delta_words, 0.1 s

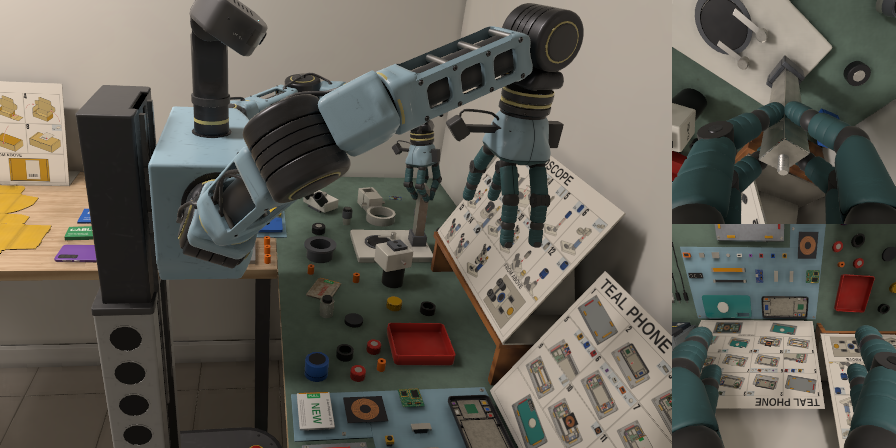R 237 304 655, 0 100 0, -14 0 99, 112, tips 19 -66 131, 19 66 131, -19 66 131, -19 -66 131. L 264 571 1307, 13 98 -13, 70 0 72, 0, tips 20 8 131, 19 -7 131, -19 -10 131, -19 8 130. Base. Camera 1530, 3 46 89, 100 -7 0

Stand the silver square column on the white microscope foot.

R right 0 tipaway 0 L down 2 near 1t500501500i500498500m500498500r500501500 B500500500
